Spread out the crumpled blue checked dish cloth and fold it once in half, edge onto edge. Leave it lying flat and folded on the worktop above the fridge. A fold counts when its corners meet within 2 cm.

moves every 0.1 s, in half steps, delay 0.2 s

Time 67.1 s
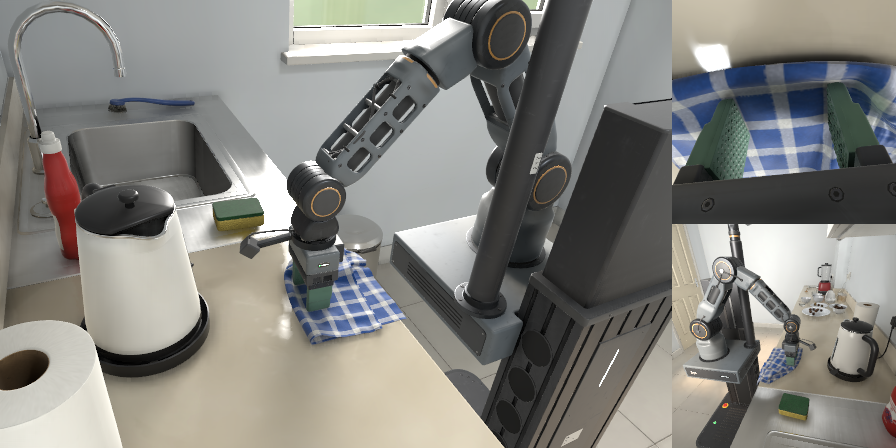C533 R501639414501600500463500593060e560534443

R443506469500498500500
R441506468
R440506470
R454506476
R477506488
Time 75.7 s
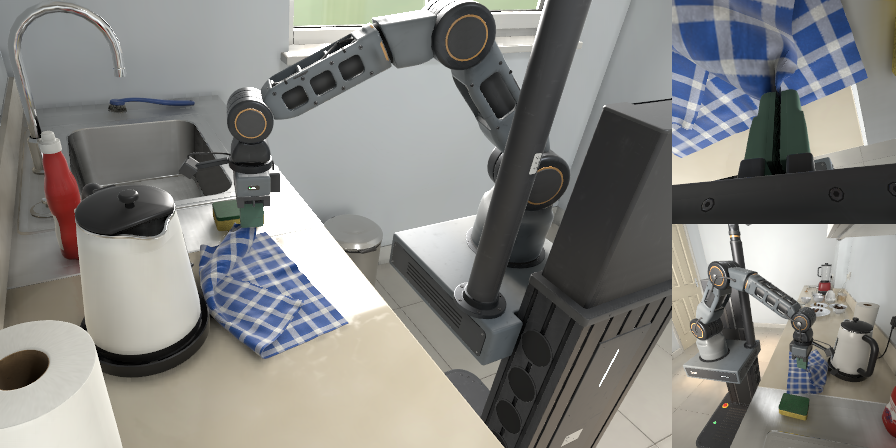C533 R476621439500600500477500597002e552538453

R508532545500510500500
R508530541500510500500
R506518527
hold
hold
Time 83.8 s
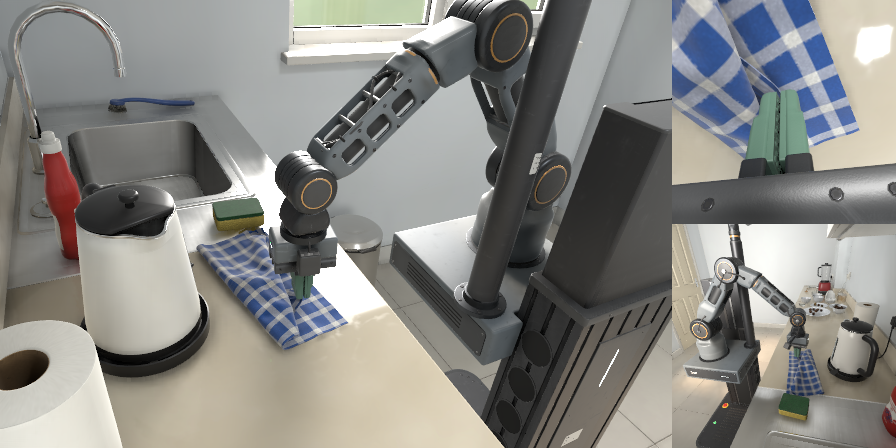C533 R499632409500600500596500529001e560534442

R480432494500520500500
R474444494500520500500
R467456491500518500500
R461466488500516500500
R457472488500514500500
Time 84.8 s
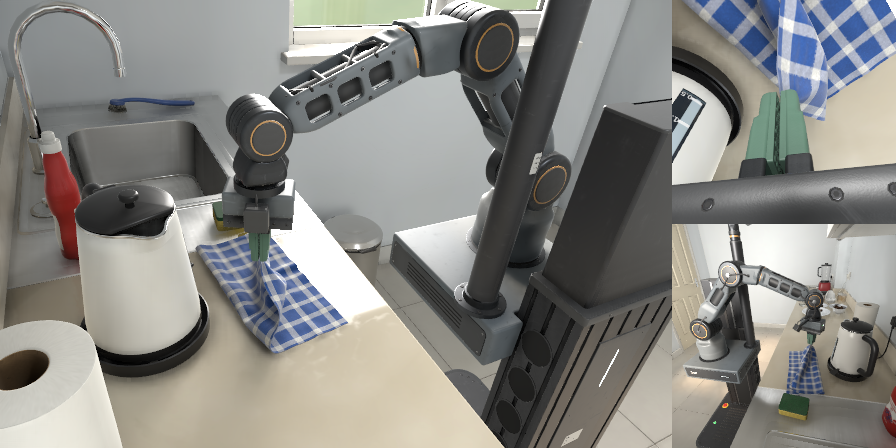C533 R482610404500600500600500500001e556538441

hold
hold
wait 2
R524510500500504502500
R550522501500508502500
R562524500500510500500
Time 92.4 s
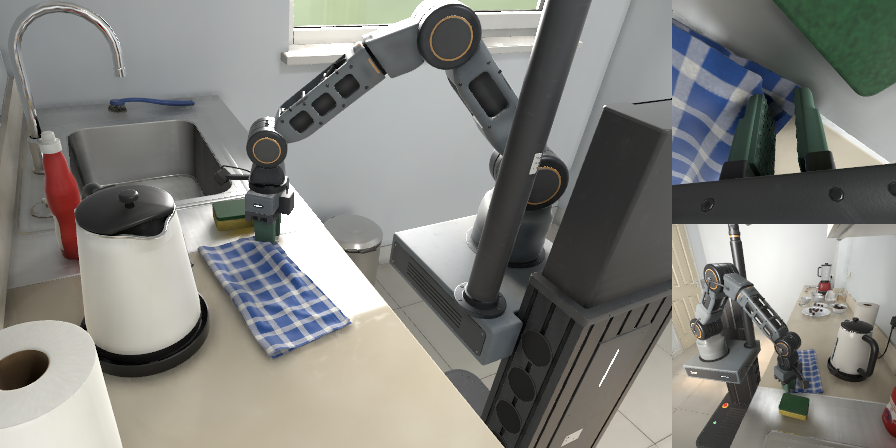C533 R480638454500600500523500597018e549539459

hold
hold
hold
R502496502
R502480504
R501466506
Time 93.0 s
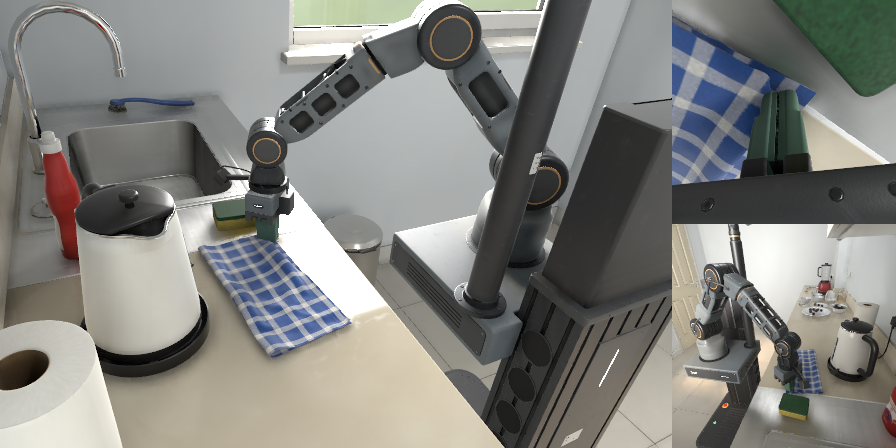C533 R480638454500600500523500597000e549539459

R501466510
R499476512
R495492516
R492506517
R495510512
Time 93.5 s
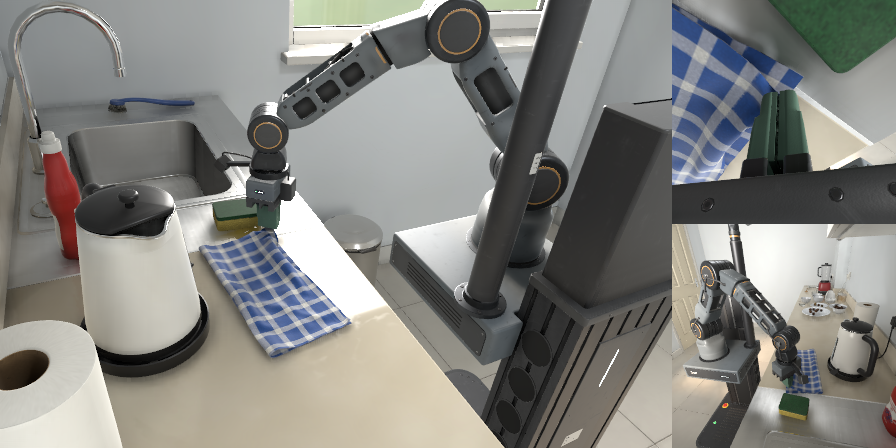C533 R480631456500600500523500597000e552537460

hold
hold
hold
R500510500
R498520500
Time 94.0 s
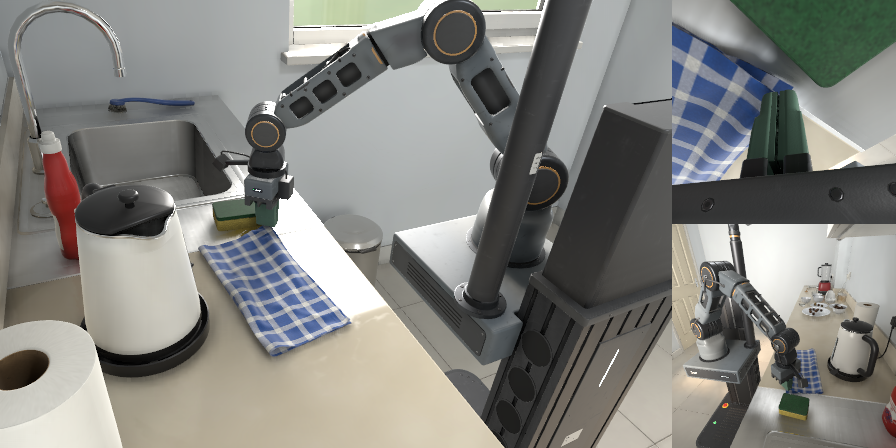C533 R479632459500600500523500597000e551538461

R498524500
R498522500500500498513
R500514500
hold
hold
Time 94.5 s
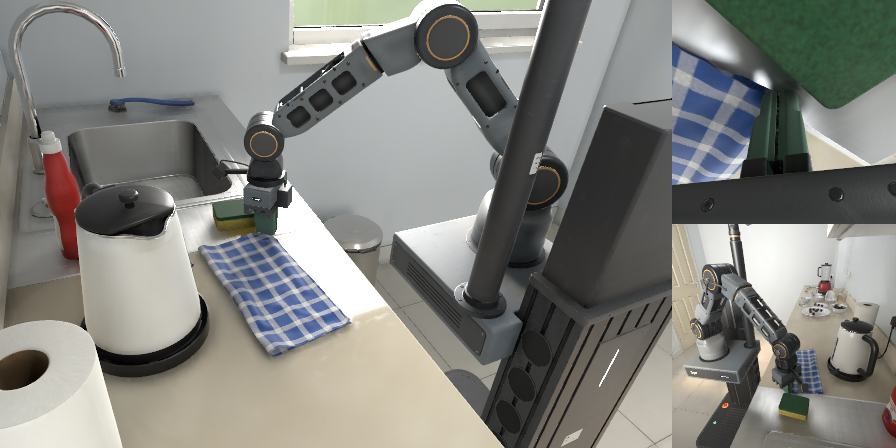C533 R479637458501600500523500597001e548540461

R502498500
R504486504
R507470507
R508452497500502500500
R508442477500508500500
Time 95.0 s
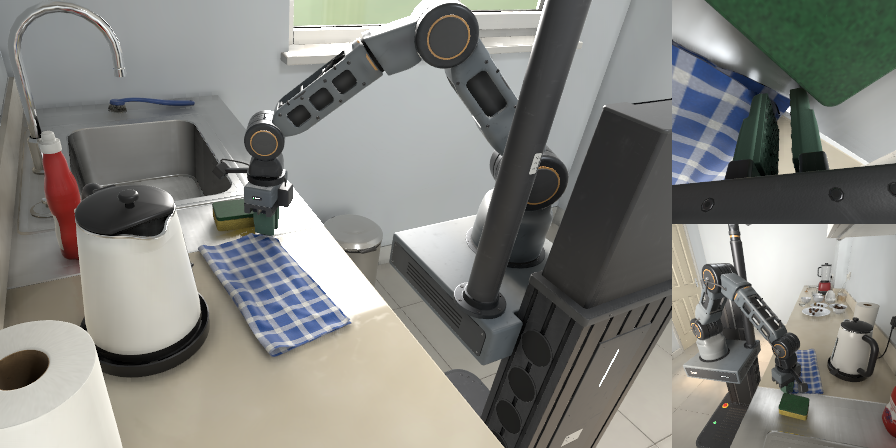C533 R479636459501600500523500597013e549539461

R518456441500518500500
R528478414500530500531
R535492401500536500500
R538494399500536500500
R538494399500534500500
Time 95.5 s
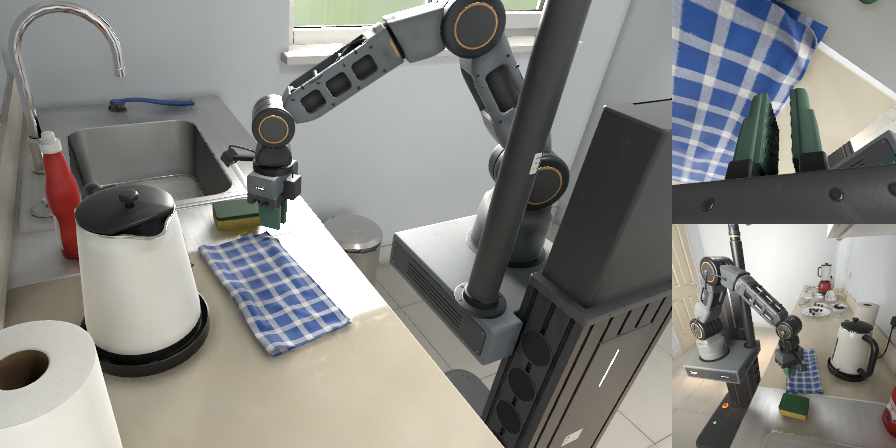C533 R484626445500600500539500592014e556534457

R535494401500534500500
R533500405498534500500
R533506409498534500500
R532514413500534500500
R530520418500532500500
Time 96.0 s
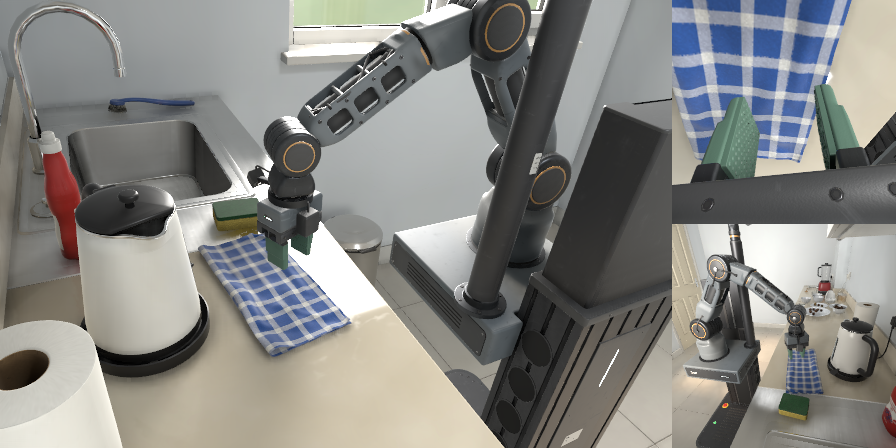C533 R494625419500600500566500575044e561532448

R528522420498530500500
R525522428498528500500
R518514455500518500500
R507504485
hold
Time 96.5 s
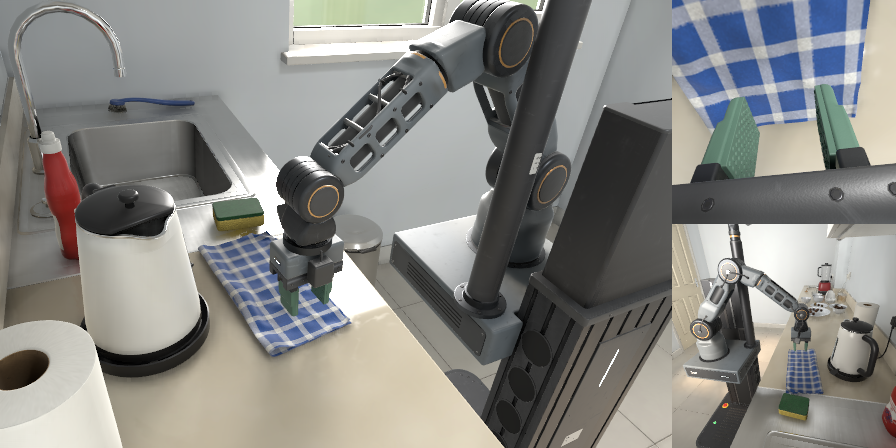C533 R501630398501600500584499554044e561535438

hold
hold
hold
R500510502
R500526500
R500540500498500500500
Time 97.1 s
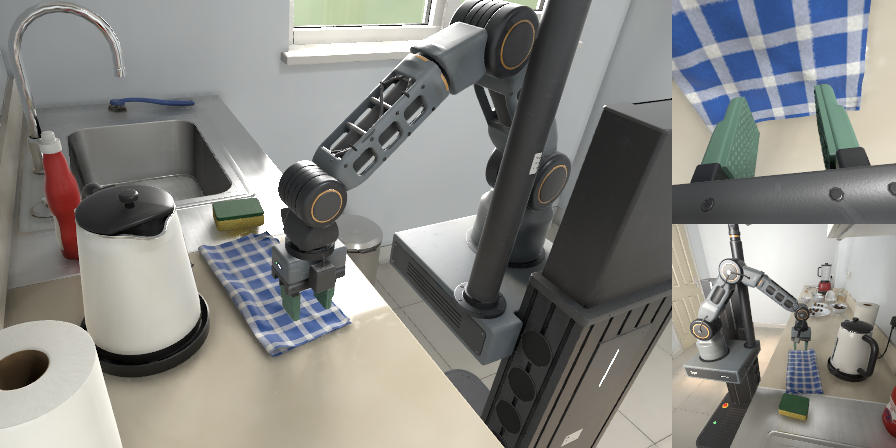C533 R502630397500600500585500553044e561536437

R500542500
R500534502
R500518500500500502500
R502510500
R500508500
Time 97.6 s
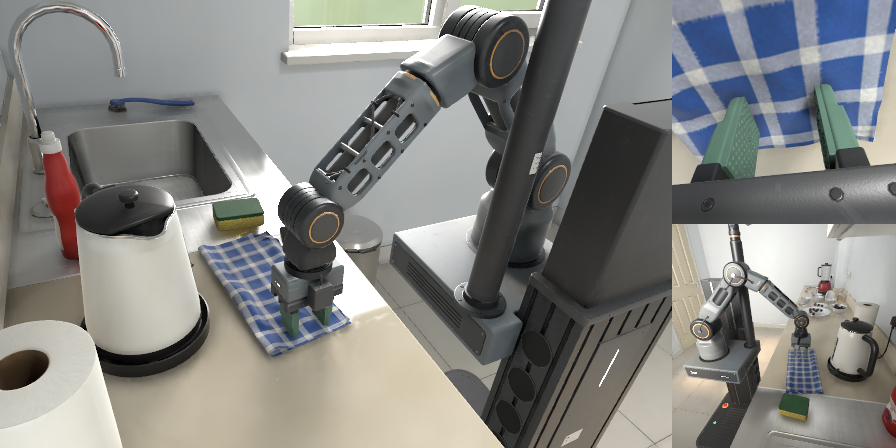C533 R502639397500600499585500553044e558539435

R504506496
R509504487
R512504479
R512504475
R512504475
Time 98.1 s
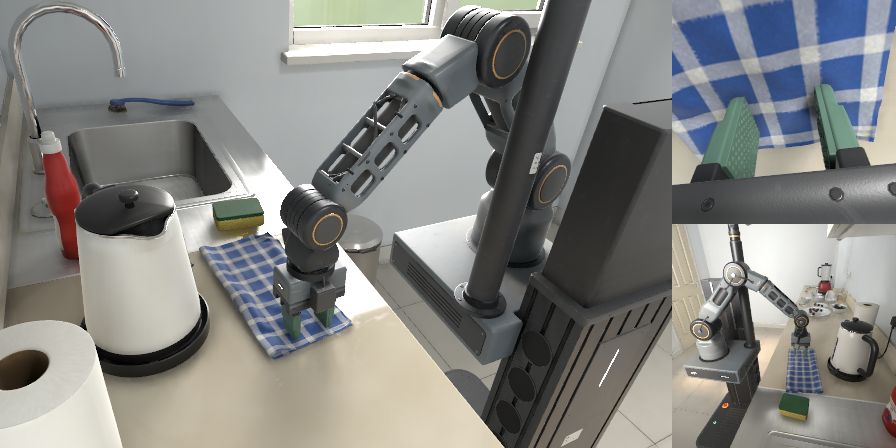C533 R503639395500600499585500553044e558538434

R514504477
R512504483
R507504491
hold
R500504498
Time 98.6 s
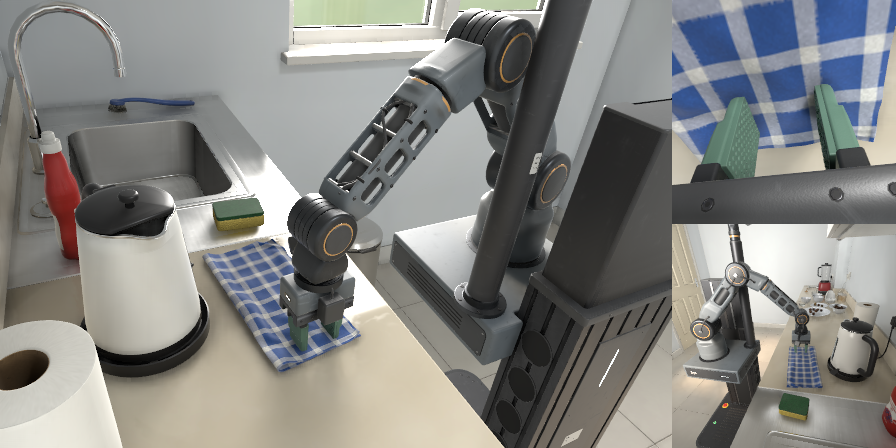C533 R505639390500600500585500553044e559539432

hold
R500482500
R500450500
R498430518500496500500
R498430548500490500500
R495440576500484500516
R493446592500480500500
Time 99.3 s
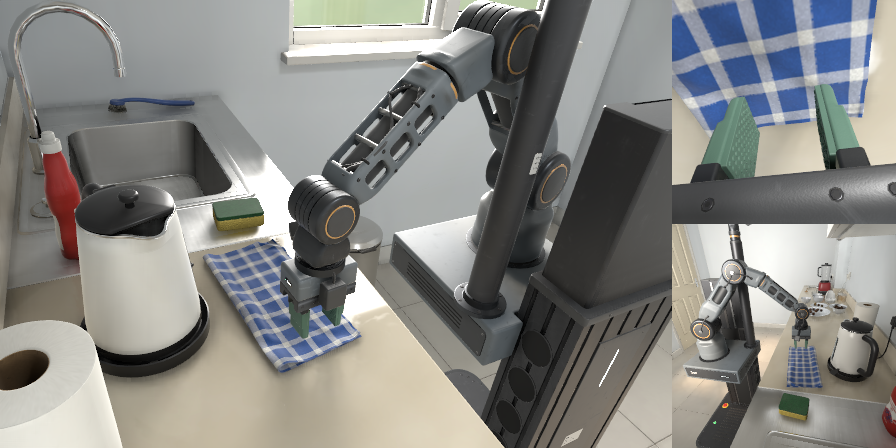C533 R505630391500600500584500554044e563536435

R495448600502478498500
R495450602502478498500
R493456602500478500500
R491464602500476500500
R491470602502476500500
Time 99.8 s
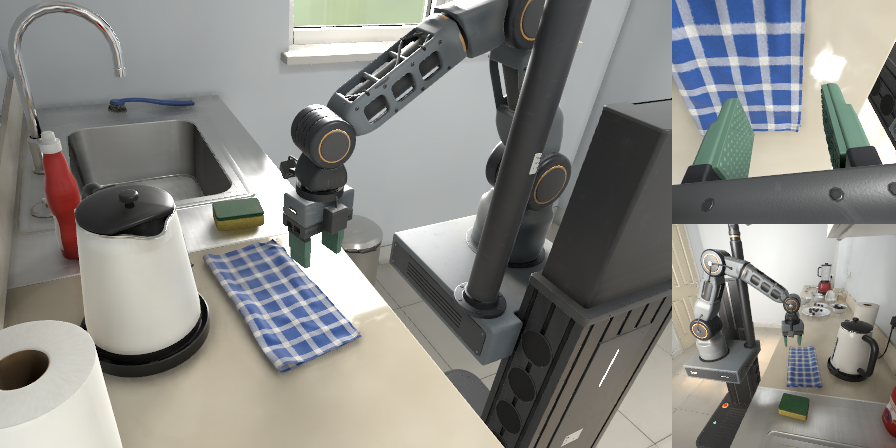C533 R504615415500600500573500568057e571527449

R491474602502476500500
R493476602502476498500
R490478604502476498500
R488476603502476500500
R491476602500476500500
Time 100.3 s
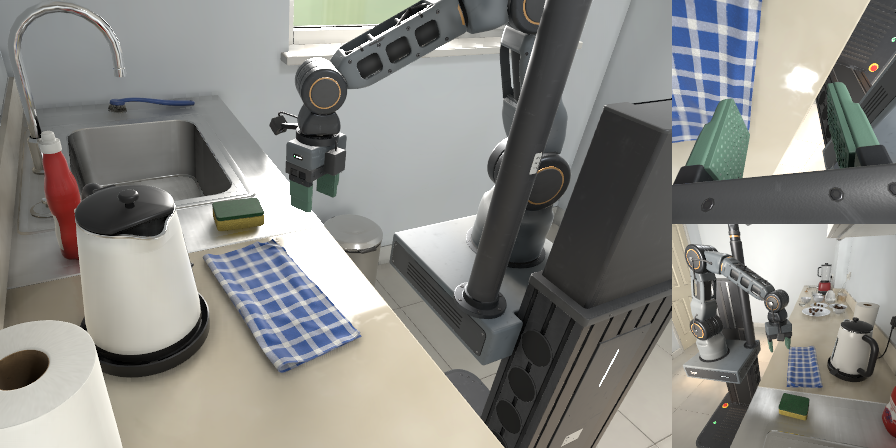C533 R502607442500600499556500583060e578524458

R493482580500482500500
R496492540
R497498508502498500500
hold
hold
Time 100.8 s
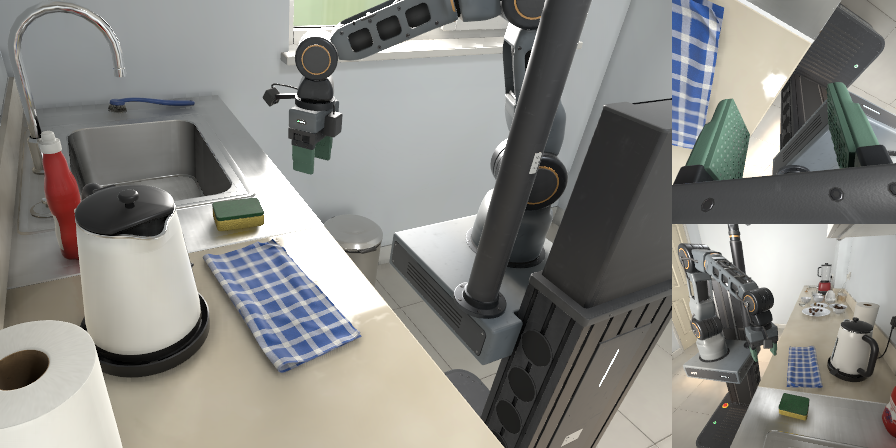C533 R500602464500600499541501591060e579523463

hold
hold
hold
hold
hold
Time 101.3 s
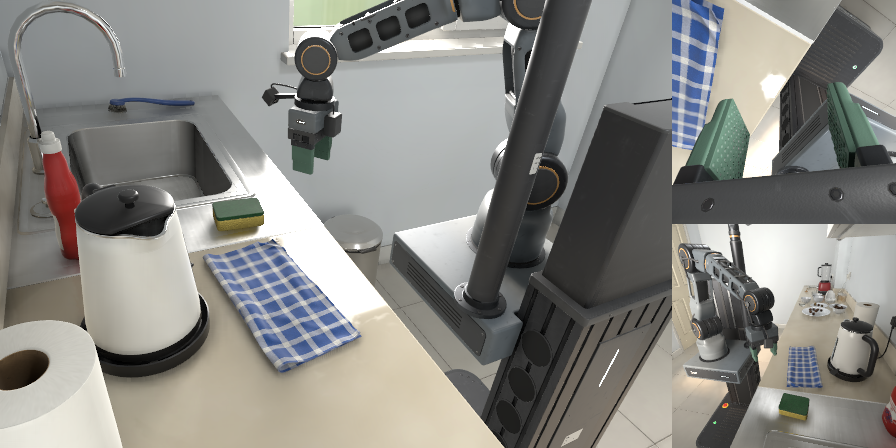C533 R500602464500600500541500591060e579523463

hold
hold
hold
hold
hold
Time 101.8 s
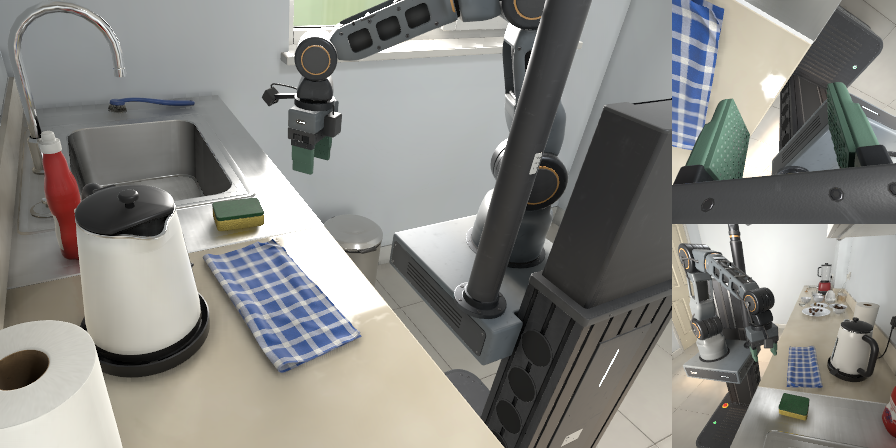C533 R500602464500600500541500591060e579523463

done
